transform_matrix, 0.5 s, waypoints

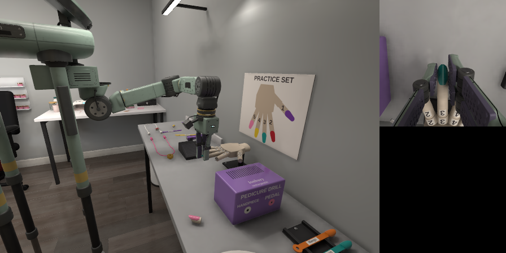R 479 -450 103, -1 1 -100, 15 99 0, 15. Base. Camera 77 -891 397, 58 76 -30, 80 -60 1
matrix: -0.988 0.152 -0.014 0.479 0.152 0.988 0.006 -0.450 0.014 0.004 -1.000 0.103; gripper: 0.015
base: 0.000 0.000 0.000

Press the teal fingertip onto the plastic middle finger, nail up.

matrix: -0.989 0.151 -0.003 0.478 0.151 0.989 0.004 -0.450 0.003 0.004 -1.000 0.103; gripper: 0.030
base: 0.000 0.000 0.001
